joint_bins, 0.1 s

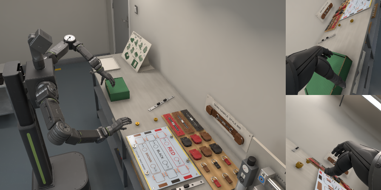R joints 31 83 -74 111 -82 -49 153, 509 -347 922, 85 17 -50, 49 10 87, 48, tips 13 9 105, 18 69 105, 3 70 105, -11 70 102, -23 72 92. L joints 110 52 -120 121 65 -42 47, 490 129 949, 0 0 -100, -82 57 0, 81, tips 12 10 103, 18 -89 104, 4 -89 106, -11 -90 102, -24 -88 86. Torso joints 701. Base. Camera 192 -1514 1947, 28 78 -55, 94 -34 1

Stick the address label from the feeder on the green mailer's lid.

128 128 128 128 128 128 128 154 128 128 128 128 128 128 128 128 128 128 128 128 128 128 128 128 128 128 128 128 128 128 255 128 128 128 128 128 128 128 128 128 128 128 128 128 128 128 128 128 106 128
